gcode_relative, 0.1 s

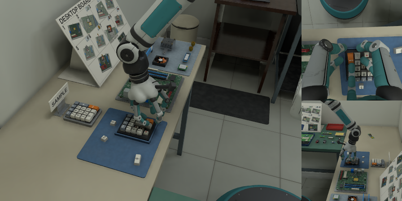R 546 183 55, -29 -5 -96, 67 70 -24, 44, tips 0 -31 146, 29 -9 146, 18 24 146, -17 24 146, -29 -10 146. Camera 207 845 749, 36 -68 -64, -87 -49 3

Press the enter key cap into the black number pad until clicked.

G91 G1 X18.8 Y8.3 Z1.3 A0.4 B-2.7 C0.2 S42.0
M100 (thumb) 0.0 -1.2 0.6
M100 (index) 1.4 -0.5 0.6
